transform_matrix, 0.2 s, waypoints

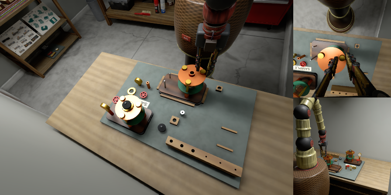R 377 233 193, 0 0 -100, -50 87 0, 29. Base. Camera 753 421 668, -22 -47 -85, -72 67 -19
matrix: -0.866 -0.501 0.001 0.377 -0.501 0.866 -0.004 0.233 0.002 -0.004 -1.000 0.193; gripper: 0.029
base: 0.000 0.000 0.000

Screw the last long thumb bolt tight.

matrix: -0.552 -0.834 0.001 0.377 -0.834 0.552 -0.005 0.233 0.004 -0.004 -1.000 0.192
